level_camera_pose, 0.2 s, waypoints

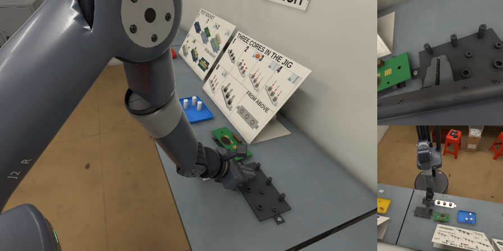R 193 486 366, 79 56 25, 30 0 -95, 4. Base. Camera 516, 2 64 77, 100 -3 0
R548621341579556525530500405004 B500500500

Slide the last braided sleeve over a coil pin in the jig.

R549621341579556525530500405001
